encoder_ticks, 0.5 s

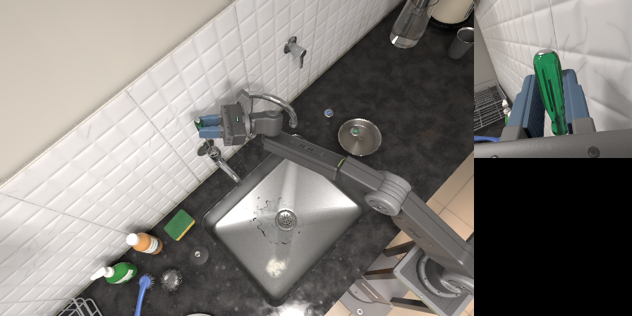R joints -11 51 55 -58 -54 57, 686 237 1254, 53 80 26, 83 -55 0, 21. Camera 290 356 1914, 37 -17 -91, -67 -73 -14
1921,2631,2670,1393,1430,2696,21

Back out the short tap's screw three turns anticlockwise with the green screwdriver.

1806,2518,2808,1910,1660,2180,0
